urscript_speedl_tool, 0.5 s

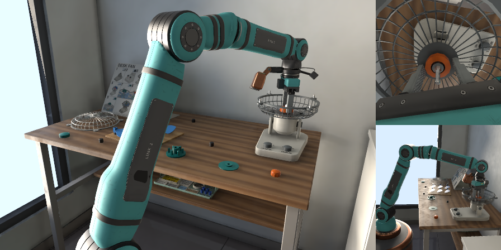R 395 290 1089, 0 100 0, -10 0 -100, 60. Base. Camera 441, 0 32 95, 100 0 0

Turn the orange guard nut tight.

speedl(in_tool([0.000, -0.002, 0.001, 0.01, 0.00, -0.04]), a=5)
rq_move(115)
set_base([0.000, 0.000, 0.000])
